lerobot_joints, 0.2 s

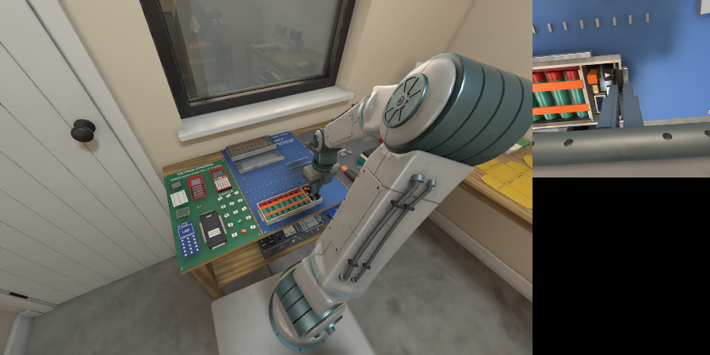R joints 82 17 53 127 -21 44 -19, 365 -221 32, 0 -2 -100, 7 -100 2, 4. Torso joints 356. Base. Camera -2 121 586, 64 -25 -72, -37 -93 0
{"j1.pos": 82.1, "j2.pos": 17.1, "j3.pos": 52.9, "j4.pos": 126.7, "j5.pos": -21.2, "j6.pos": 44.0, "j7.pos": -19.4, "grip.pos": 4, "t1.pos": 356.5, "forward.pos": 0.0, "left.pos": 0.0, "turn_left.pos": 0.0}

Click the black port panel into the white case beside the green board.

{"j1.pos": 82.1, "j2.pos": 17.1, "j3.pos": 52.8, "j4.pos": 126.7, "j5.pos": -21.2, "j6.pos": 44.1, "j7.pos": -19.4, "grip.pos": 0, "t1.pos": 356.3, "forward.pos": 0.0, "left.pos": 0.0, "turn_left.pos": 0.0}
